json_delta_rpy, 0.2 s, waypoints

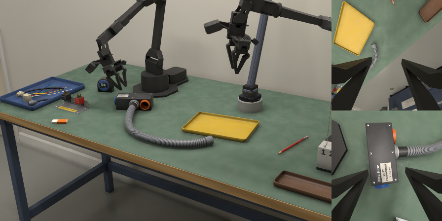R 292 -439 96, -8 39 -92, 86 49 14, 66. L 353 161 303, 13 -10 -99, 70 71 3, 53. Camera 1547 964 777, -68 -62 -39, -66 75 -5

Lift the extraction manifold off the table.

{"right": {"position": {"x": -0.1, "y": 0.0, "z": -1.3}}, "left": {"position": {"x": 0.3, "y": -1.8, "z": 0.0}, "rotation": {"roll": 0.0, "pitch": -0.1, "yaw": -0.2}}}
